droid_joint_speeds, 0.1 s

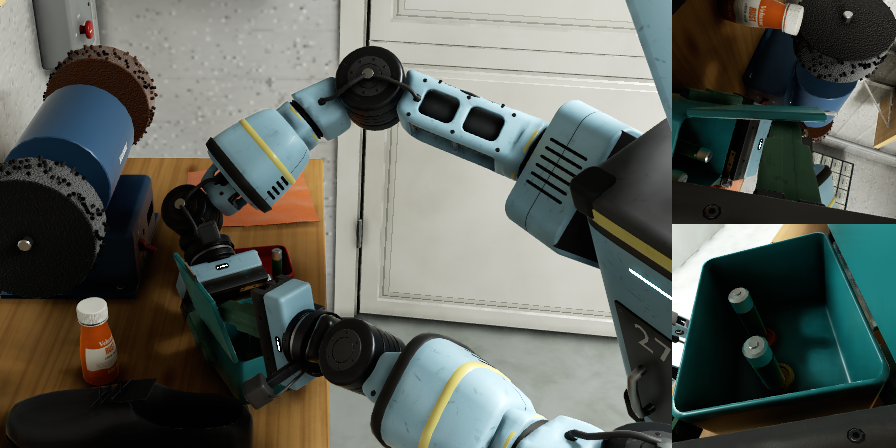R joints -36 125 20 73 6 78 -123, 500 -379 27, -3 86 -50, 100 4 0, 98. L joints 115 -7 -96 70 -128 9 -48, 552 -299 144, 32 -92 -21, 8 -20 98, 0. Torso joints 428. Camera 854 516 758, -41 -76 -50, -89 46 2

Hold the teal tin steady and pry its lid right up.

[0.00, -0.01, 0.00, 0.00, 0.00, 0.00, 0.00, 0.20, -0.10, 0.03, 0.16, 0.12, -0.15, 0.16, 0.00, 1.00, 0.000]
